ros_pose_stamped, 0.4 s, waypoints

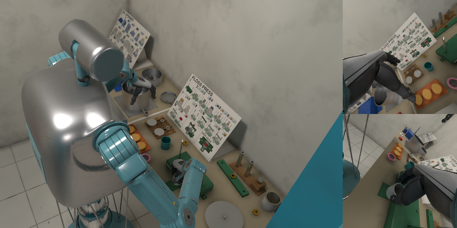R 364 -149 101, 0 0 -100, 22 98 -1, 36, tips 16 19 124, 24 69 125, 6 72 125. L 364 192 318, -1 0 -100, -100 0 1, 96, tips 15 12 123, 23 -106 124, 6 -106 125. Base. Camera -203 -763 1264, 45 58 -68, 83 -54 10
right_pose: {position: {x: 0.3639, y: -0.1488, z: 0.1013}, orientation: {x: -0.111, y: -0.994, z: 0.003, w: 0.001}}
right_gripper: {position: 0.0361}
right_thumb: {thumb_x: 0.0156, thumb_y: 0.0194, thumb_z: 0.1243}
right_index: {index_x: 0.0237, index_y: 0.0691, index_z: 0.1251}
right_middle: {middle_x: 0.0058, middle_y: 0.0719, middle_z: 0.1253}
left_pose: {position: {x: 0.3640, y: 0.1917, z: 0.3181}, orientation: {x: 0.707, y: -0.707, z: -0.005, w: 0.005}}
left_gripper: {position: 0.0960}
left_thumb: {thumb_x: 0.0151, thumb_y: 0.0120, thumb_z: 0.1231}
left_index: {index_x: 0.0233, index_y: -0.1055, index_z: 0.1243}
left_middle: {middle_x: 0.0062, middle_y: -0.1062, middle_z: 0.1253}
base: {forward: 0.0000, left: 0.0000, turn_left: 0.000}

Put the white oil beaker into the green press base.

right_pose: {position: {x: 0.3701, y: -0.1226, z: 0.0660}, orientation: {x: -0.006, y: -1.000, z: 0.001, w: -0.002}}
right_gripper: {position: 0.0214}
right_thumb: {thumb_x: 0.0166, thumb_y: 0.0352, thumb_z: 0.1214}
right_index: {index_x: 0.0227, index_y: 0.0625, index_z: 0.1242}
right_middle: {middle_x: 0.0057, middle_y: 0.0642, middle_z: 0.1232}
left_pose: {position: {x: 0.3640, y: 0.1917, z: 0.3180}, orientation: {x: 0.707, y: -0.707, z: -0.005, w: 0.005}}
left_index: {index_x: 0.0233, index_y: -0.1056, index_z: 0.1243}
left_middle: {middle_x: 0.0057, middle_y: -0.1062, middle_z: 0.1253}
base: {forward: -0.0002, left: 0.0001, turn_left: 0.000}
